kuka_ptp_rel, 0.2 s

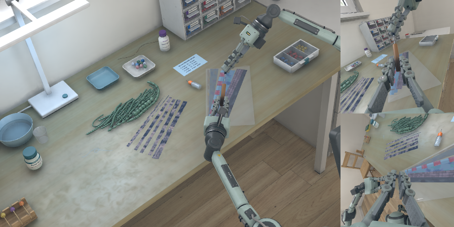R joints 6 102 15 73 132 -77 27, 544 -548 191, 64 43 -64, -33 -59 -73, 7. L joints 89 -16 -86 48 -20 31 -78, 562 -442 121, -5 -99 -10, -100 6 -7, 13. Torso joints 124. Camera 418 860 1390, 18 -69 -70, -98 -13 -13

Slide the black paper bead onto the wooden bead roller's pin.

R: PTP_REL {A1 0.24, A2 -0.33, A3 -0.17, A4 0.86, A5 -0.45, A6 0.49, A7 0.55}
R: GRIP(0.0)
L: GRIP(0.4)
